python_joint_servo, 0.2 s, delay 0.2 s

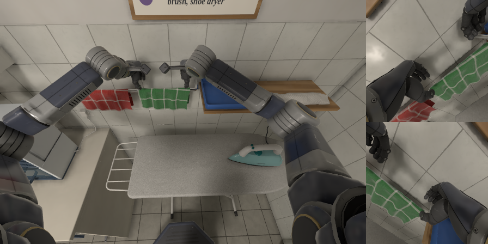R joints 19 78 -68 80 34 -74 49, 659 -50 1306, 25 2 -97, 96 9 26, 36, tips 15 21 124, 21 72 125, 4 73 126, -12 73 122, -28 75 109. L joints 36 82 -74 83 50 -61 37, 664 143 1305, 25 -4 -97, -95 18 -25, 37, tips 15 -21 124, 21 -73 125, 4 -73 125, -13 -73 122, -28 -74 109. Torso joints 827. Base. Camera 113 -4 1683, 64 -4 -77, -7 -100 0
right.servo_j([0.336, 1.357, -1.187, 1.396, 0.595, -1.291, 0.861])
right.gripper.move(0.036)
right.move_thumb(0.015, 0.021, 0.124)
right.move_index(0.021, 0.072, 0.125)
right.move_middle(0.004, 0.073, 0.126)
right.move_ring(-0.012, 0.073, 0.122)
right.move_little(-0.028, 0.075, 0.109)
left.servo_j([0.636, 1.433, -1.297, 1.444, 0.875, -1.069, 0.648])
left.gripper.move(0.037)
left.move_thumb(0.015, -0.021, 0.124)
left.move_index(0.021, -0.073, 0.125)
left.move_middle(0.004, -0.073, 0.125)
left.move_ring(-0.013, -0.073, 0.122)
left.move_little(-0.028, -0.074, 0.109)
torso.move(0.827)
base.move(0.000, 0.000, 0.000)

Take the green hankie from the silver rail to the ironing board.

right.servo_j([0.332, 1.350, -1.193, 1.391, 0.582, -1.281, 0.865])
right.move_middle(0.004, 0.072, 0.125)
right.move_little(-0.028, 0.076, 0.109)
left.servo_j([0.629, 1.426, -1.301, 1.433, 0.865, -1.057, 0.647])
left.gripper.move(0.036)
left.move_middle(0.004, -0.072, 0.125)
left.move_little(-0.028, -0.075, 0.109)
